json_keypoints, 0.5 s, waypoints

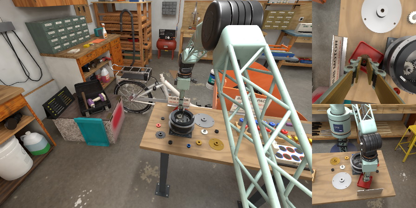R 912 372 90, 0 0 -100, -99 -16 0, 18. Base. Camera 61 241 732, 74 29 -60, 36 -93 0
{"arm": {"points": [911.6, 371.6, 209.9, 930.4, 374.6, 89.9, 893.4, 368.7, 89.8]}, "base": [0.0, 0.0, 0.000]}

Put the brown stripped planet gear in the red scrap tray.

{"arm": {"points": [898.7, 372.1, 199.0, 908.6, 373.5, 79.0, 888.9, 370.4, 79.0]}, "base": [0.0, 0.1, 0.000]}
